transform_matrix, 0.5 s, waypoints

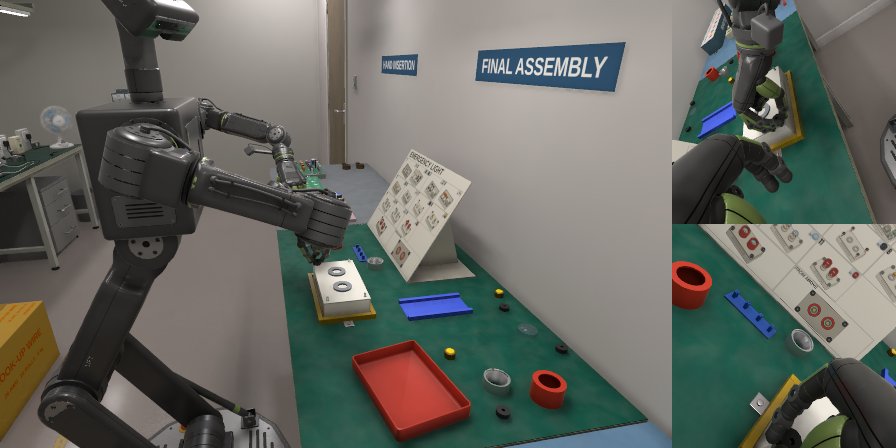R 355 100 67, 0 3 -100, 98 19 0, 6, tips 9 37 122, 22 47 121, 12 69 128, -10 41 57, -22 41 52. L 307 298 150, 0 -1 -100, -24 97 -1, 61, tips 15 -9 125, 23 -85 126, 6 -84 125, -10 -40 66, -22 -39 60. Base. Camera 233 -903 564, 17 91 -37, 98 -19 -1
right matrix: -0.194 0.981 -0.003 0.355 0.980 0.194 0.032 0.100 0.032 0.003 -0.999 0.067; gripper: 0.006; thumb: 0.009 0.037 0.122; index: 0.022 0.047 0.121; middle: 0.012 0.069 0.128; ring: -0.010 0.041 0.057; little: -0.022 0.041 0.052
left matrix: -0.970 -0.244 -0.002 0.307 -0.244 0.970 -0.006 0.298 0.003 -0.006 -1.000 0.150; gripper: 0.061; thumb: 0.015 -0.009 0.125; index: 0.023 -0.085 0.126; middle: 0.006 -0.084 0.125; ring: -0.010 -0.040 0.066; little: -0.022 -0.039 0.060
base: 0.000 0.000 0.000

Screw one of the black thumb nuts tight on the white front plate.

right matrix: 0.005 1.000 -0.003 0.359 1.000 -0.005 0.003 0.090 0.003 -0.003 -1.000 0.064; gripper: 0.000; thumb: 0.017 0.057 0.114; index: 0.021 0.043 0.120; middle: 0.005 0.044 0.119; ring: -0.010 0.044 0.056; little: -0.022 0.042 0.051
left matrix: -0.970 -0.244 -0.002 0.307 -0.244 0.970 -0.006 0.298 0.004 -0.005 -1.000 0.151; index: 0.023 -0.085 0.125; little: -0.021 -0.039 0.060
